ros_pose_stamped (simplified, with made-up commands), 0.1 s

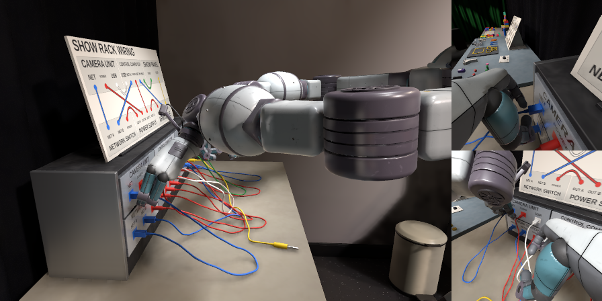R 780 -117 1004, -16 45 -88, 93 36 1, 21, tips 24 29 134, 25 87 135, 9 54 93. L 938 113 973, 49 0 -87, 1 -100 0, 7, tips 24 -38 134, 26 -77 135, 9 -55 93. Base. Camera 691 763 1275, 9 -96 -26, -100 -9 -1
right_pose: {position: {x: 0.7797, y: -0.1171, z: 1.0040}, orientation: {x: -0.550, y: -0.799, z: -0.143, w: 0.200}}
right_gripper: {position: 0.0212}
right_thumb: {thumb_x: 0.0242, thumb_y: 0.0290, thumb_z: 0.1335}
right_index: {index_x: 0.0252, index_y: 0.0872, index_z: 0.1351}
right_middle: {middle_x: 0.0090, middle_y: 0.0541, middle_z: 0.0926}
left_pose: {position: {x: 0.9384, y: 0.1130, z: 0.9726}, orientation: {x: -0.968, y: -0.004, z: -0.251, w: 0.001}}
left_gripper: {position: 0.0073}
left_thumb: {thumb_x: 0.0240, thumb_y: -0.0383, thumb_z: 0.1336}
left_index: {index_x: 0.0262, index_y: -0.0774, index_z: 0.1353}
left_middle: {middle_x: 0.0088, middle_y: -0.0546, middle_z: 0.0930}
base: {forward: 0.0000, left: 0.0000, turn_left: 0.000}

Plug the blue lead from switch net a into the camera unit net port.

right_pose: {position: {x: 0.7795, y: -0.1170, z: 1.0042}, orientation: {x: -0.550, y: -0.799, z: -0.143, w: 0.200}}
right_gripper: {position: 0.0209}
right_thumb: {thumb_x: 0.0242, thumb_y: 0.0289, thumb_z: 0.1336}
right_middle: {middle_x: 0.0090, middle_y: 0.0541, middle_z: 0.0927}
left_gripper: {position: 0.0034}
left_thumb: {thumb_x: 0.0240, thumb_y: -0.0402, thumb_z: 0.1335}
left_index: {index_x: 0.0272, index_y: -0.0725, index_z: 0.1353}
left_middle: {middle_x: 0.0088, middle_y: -0.0547, middle_z: 0.0928}
base: {forward: -0.0001, left: 0.0000, turn_left: 0.000}
